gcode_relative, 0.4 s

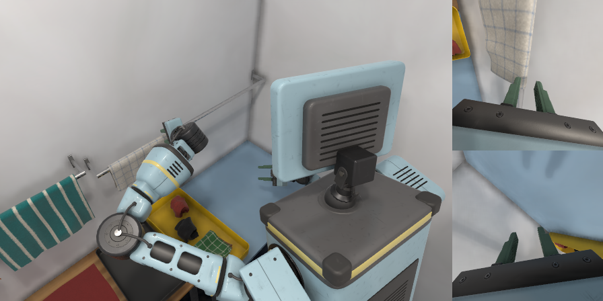R 506 -138 137, 76 40 -51, -65 39 -66, 40. L 600 242 456, 83 10 -54, 55 2 84, 28. Base. Camera -122 456 1099, 60 -39 -70, -52 -85 2

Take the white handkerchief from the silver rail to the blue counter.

T2 G91 G1 X5.5 Y-5.2 Z-0.7 A-2.3 B10.5 C5.2 S31.9
